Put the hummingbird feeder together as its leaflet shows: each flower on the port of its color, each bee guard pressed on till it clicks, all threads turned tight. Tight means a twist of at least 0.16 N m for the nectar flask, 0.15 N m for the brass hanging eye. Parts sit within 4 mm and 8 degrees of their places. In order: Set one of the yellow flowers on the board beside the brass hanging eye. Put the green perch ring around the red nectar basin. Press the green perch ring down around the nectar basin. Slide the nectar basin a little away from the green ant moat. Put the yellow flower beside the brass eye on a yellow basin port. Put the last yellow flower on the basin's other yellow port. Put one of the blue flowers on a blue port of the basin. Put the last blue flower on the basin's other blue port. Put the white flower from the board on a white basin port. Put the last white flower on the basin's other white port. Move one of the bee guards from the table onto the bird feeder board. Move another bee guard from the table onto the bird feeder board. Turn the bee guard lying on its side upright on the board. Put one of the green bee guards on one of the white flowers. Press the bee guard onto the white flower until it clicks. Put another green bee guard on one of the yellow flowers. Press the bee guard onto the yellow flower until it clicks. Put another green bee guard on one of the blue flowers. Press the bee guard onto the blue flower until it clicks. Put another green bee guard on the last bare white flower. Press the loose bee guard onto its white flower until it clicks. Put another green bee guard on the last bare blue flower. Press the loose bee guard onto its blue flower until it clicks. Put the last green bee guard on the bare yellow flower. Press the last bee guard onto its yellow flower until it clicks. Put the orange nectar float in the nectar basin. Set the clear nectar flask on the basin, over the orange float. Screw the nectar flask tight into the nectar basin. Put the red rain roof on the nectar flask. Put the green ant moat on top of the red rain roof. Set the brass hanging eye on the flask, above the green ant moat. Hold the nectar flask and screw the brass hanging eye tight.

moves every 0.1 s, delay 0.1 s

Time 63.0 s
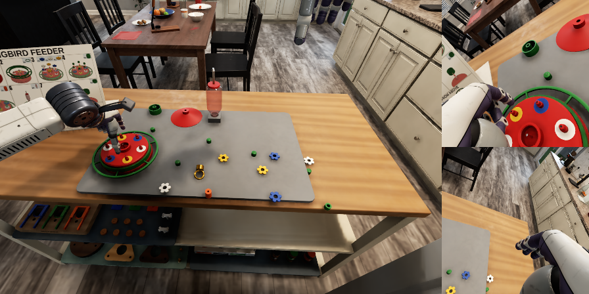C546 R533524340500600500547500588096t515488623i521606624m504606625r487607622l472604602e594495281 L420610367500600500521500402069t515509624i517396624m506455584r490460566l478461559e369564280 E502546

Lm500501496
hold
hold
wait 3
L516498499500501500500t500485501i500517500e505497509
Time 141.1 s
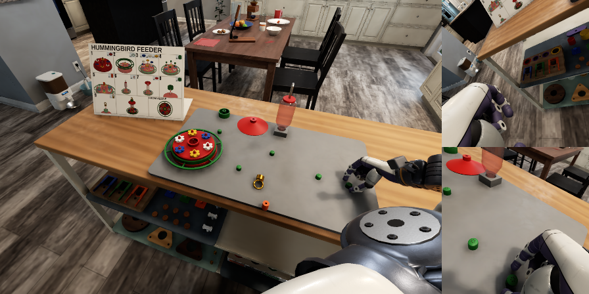C543 R598628344463593501504500600016t515525624i516568626m506544572r490541563l478540556e621520269 L372617268499600509513509401023t517480606i516427608m506456574r490460566l479461559e375553159 E467544

R501476497499502498500r500500502l500500502
R502475487493510492500r500500502
R502481476487519485500m500500501
R502487468483524480500l501500501
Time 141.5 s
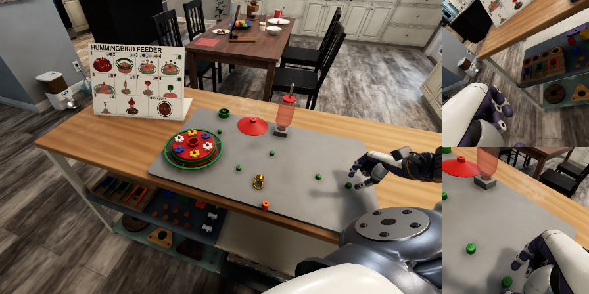C543 R599620339472596497516508598016t515525624i516568626m506543574r490541566l478540559e614507267 L372617268499600509513509401023t517480606i516427608m506456574r490460566l479461559e375553159 E467544

R503491466483525479500
R504495465482525478500e478473512
R505498465482526479500e480479524
R505499465481526478500
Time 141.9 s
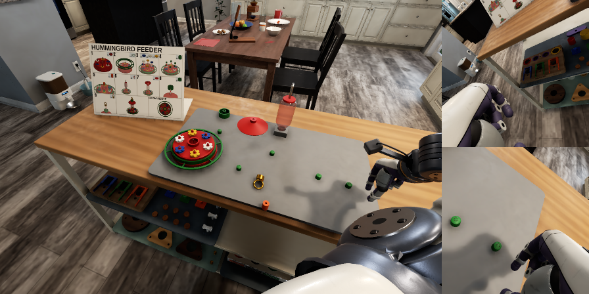C543 R601617327493598483547518586016t515525624i516568626m506543574r490541566l479540559e608499267 L372617268499600509513509401023t517480606i516427608m506456574r490460566l479461559e375553159 E467544

R505500466482526478500
R505502466482525479500
R506505466482526479500
R506507466481526479500
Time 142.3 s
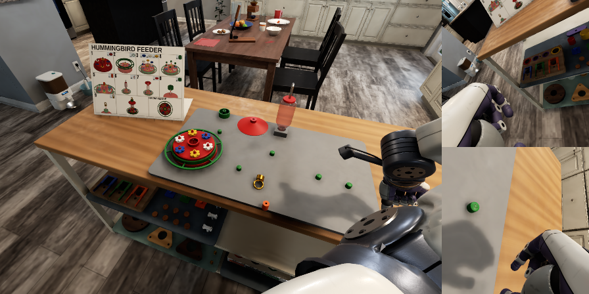C543 R604617312510591460578518560016t515525624i516568626m506543574r490541566l479540559e603495281 L373617268499600509513509401023t517480606i516427608m506456574r490460566l479461559e375553159 E467544

R506509467481526479500
R506509470483523481500
R505509476486519484500
R503507485491512490500
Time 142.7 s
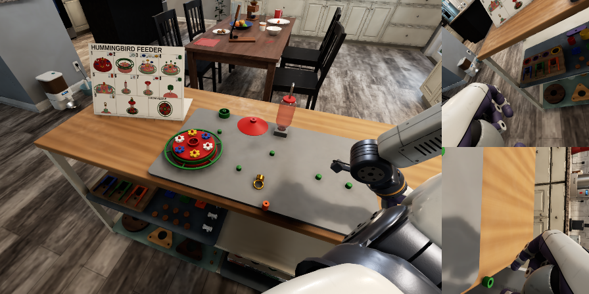C544 R606619298515574434597503525016t515525624i516568626m506543574r490541566l479540559e604508301 L372617268499600509513509401023t517480606i516427608m506456574r490460566l479461559e375553159 E467544

hold
hold
R500500500500500500500
hold
